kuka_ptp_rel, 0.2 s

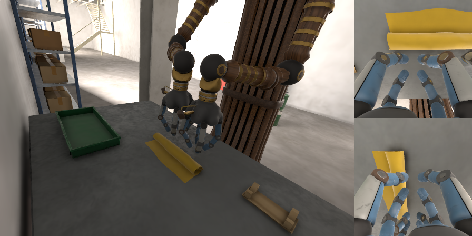R joints 33 30 -93 88 30 -86 -77, 529 7 874, 1 0 -100, -70 71 0, 37, tips 0 -28 179, 28 0 179, 0 28 179, -28 0 179. L joints -17 0 5 96 0 -95 146, 529 148 874, 1 0 -100, 70 -72 0, 36, tips 0 28 179, 28 0 179, 0 -28 179, -28 0 179. Torso joints 628. Base. Camera 940 468 1199, -61 -68 -40, -77 63 11

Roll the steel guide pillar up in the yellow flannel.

R: PTP_REL {A1 0.16, A2 -0.09, A3 -0.17, A4 0.17, A5 -0.08, A6 -0.08, A7 0.08}
R: GRIP(35.7)
L: PTP_REL {A1 -0.03, A2 -0.15, A3 -0.06, A4 0.12, A5 0.01, A6 0.01, A7 0.09}
L: GRIP(36.4)
